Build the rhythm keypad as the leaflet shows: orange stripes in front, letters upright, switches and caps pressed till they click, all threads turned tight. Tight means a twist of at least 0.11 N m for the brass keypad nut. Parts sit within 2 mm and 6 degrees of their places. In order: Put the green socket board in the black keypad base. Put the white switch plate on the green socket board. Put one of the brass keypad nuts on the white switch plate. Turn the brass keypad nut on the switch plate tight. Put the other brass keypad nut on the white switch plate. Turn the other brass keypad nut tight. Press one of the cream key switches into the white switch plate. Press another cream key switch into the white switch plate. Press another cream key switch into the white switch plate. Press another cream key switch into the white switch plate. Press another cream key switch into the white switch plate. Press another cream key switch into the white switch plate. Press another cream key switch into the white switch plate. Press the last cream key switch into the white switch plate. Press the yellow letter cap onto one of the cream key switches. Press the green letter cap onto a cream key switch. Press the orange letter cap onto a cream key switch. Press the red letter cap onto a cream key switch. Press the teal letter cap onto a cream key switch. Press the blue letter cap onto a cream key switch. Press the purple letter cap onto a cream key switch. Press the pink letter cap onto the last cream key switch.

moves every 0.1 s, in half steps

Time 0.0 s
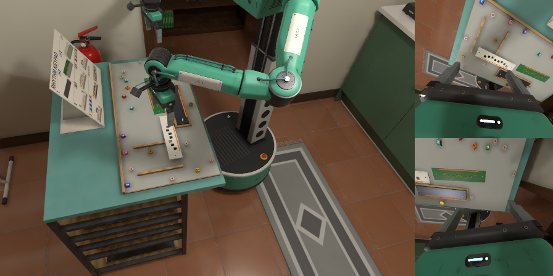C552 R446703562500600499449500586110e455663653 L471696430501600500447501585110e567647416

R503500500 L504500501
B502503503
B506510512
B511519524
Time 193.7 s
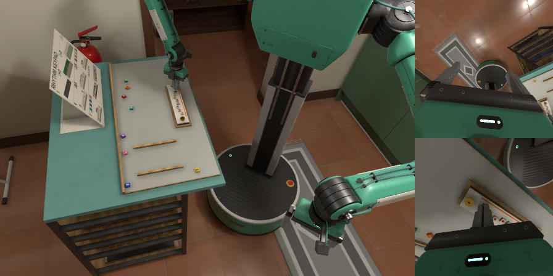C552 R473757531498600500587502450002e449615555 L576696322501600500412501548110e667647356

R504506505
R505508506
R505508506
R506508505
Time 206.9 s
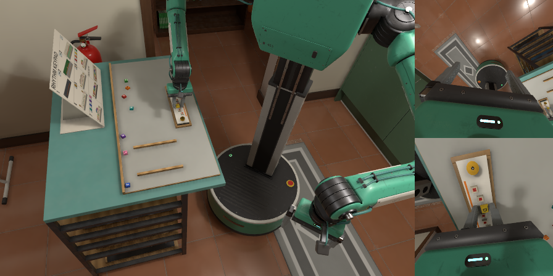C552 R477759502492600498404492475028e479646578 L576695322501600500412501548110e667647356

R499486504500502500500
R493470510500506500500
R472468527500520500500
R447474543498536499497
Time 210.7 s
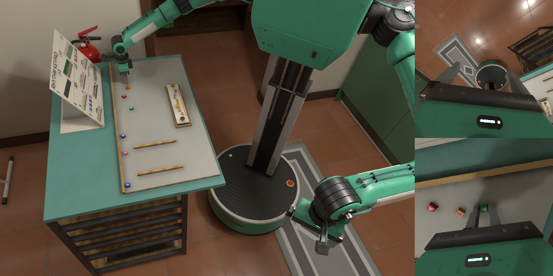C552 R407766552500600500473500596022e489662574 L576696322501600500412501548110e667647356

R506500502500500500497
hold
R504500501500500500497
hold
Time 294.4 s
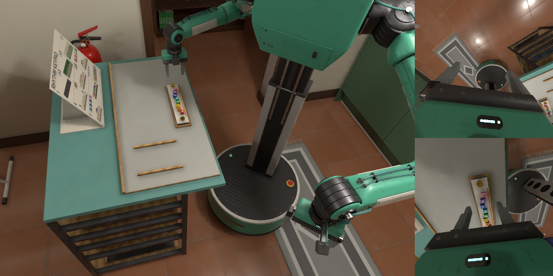C552 R473733531501600500597499525059e555668581 L576696322501600500412501548110e667647356

R503482502499500502500
hold
R504502501
hold
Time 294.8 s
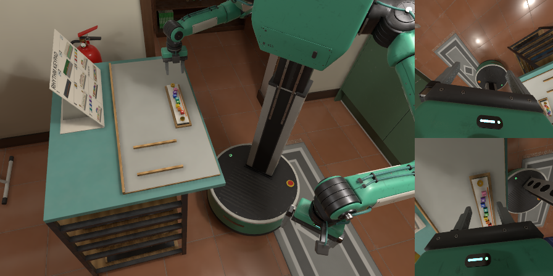C552 R473731532500600500597500525059e556667582 L576696322501600500412501548110e667647356

hold
hold
hold
hold
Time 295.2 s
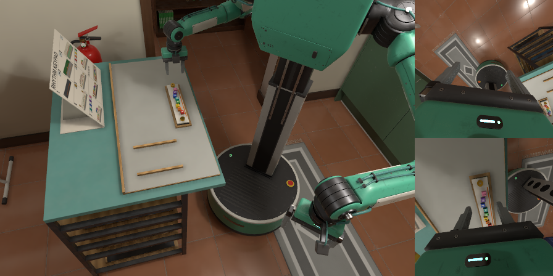C552 R473731532500600500597500525059e556667582 L576696322501600500412501548110e667647356

hold
hold
hold
hold
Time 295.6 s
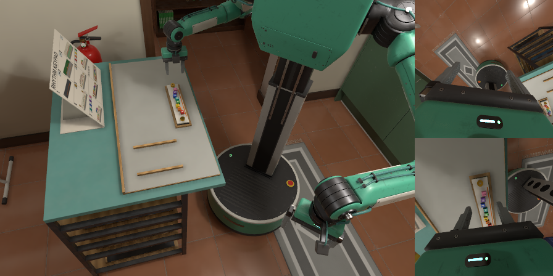C552 R473731532500600500597500525059e556667582 L576696322501600500412501548110e667647356

done
